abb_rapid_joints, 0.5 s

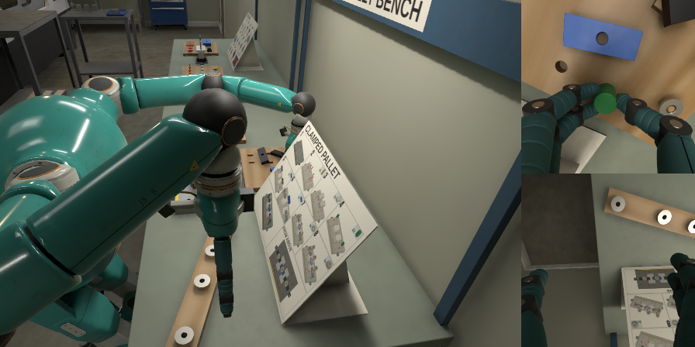R joints 120 110 -68 111 117 -111 -56, 362 -409 260, 0 0 -100, 0 100 0, 126, tips 0 -75 146, 12 74 147, -12 74 147. L joints 107 39 -73 57 -90 91 67, 637 125 44, 0 1 -100, 90 44 0, 15, tips 0 15 145, 12 -17 146, -12 -15 147. Torso joints 417. Base. Camera 346 -761 663, 16 81 -56, 98 -17 3
T_ROB_R: MoveAbsJ [119.8,110.3,-67.7,111.2,116.7,-110.5,-56.3], vmax, fine, tool0;
T_ROB_R: g_MoveTo 126.1;
T_ROB_R: Set_thumb [0.0,-74.9,145.6];
T_ROB_R: Set_index [11.5,73.7,146.7];
T_ROB_R: Set_middle [-11.5,73.7,146.7];
T_ROB_L: MoveAbsJ [107.1,39.0,-72.8,56.7,-90.0,91.0,66.8], vmax, fine, tool0;
T_ROB_L: g_MoveTo 14.6;
T_ROB_L: Set_thumb [0.0,15.5,145.3];
T_ROB_L: Set_index [11.5,-16.9,146.2];
T_ROB_L: Set_middle [-11.5,-15.4,146.5];
Set_torso [417.0];
Set_base [0.0,0.0,0.0];

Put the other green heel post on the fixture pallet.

T_ROB_R: MoveAbsJ [119.8,110.3,-67.6,111.3,116.7,-110.5,-56.2], vmax, fine, tool0;
T_ROB_R: Set_index [11.5,73.6,146.8];
T_ROB_R: Set_middle [-11.5,73.6,146.8];
T_ROB_L: MoveAbsJ [111.9,43.7,-70.7,61.6,-87.0,97.3,66.9], vmax, fine, tool0;
T_ROB_L: g_MoveTo 0.2;
T_ROB_L: Set_thumb [0.0,4.2,140.8];
T_ROB_L: Set_index [11.5,-8.2,143.4];
T_ROB_L: Set_middle [-11.5,-6.9,143.3];
Set_base [-0.2,0.1,0.0];
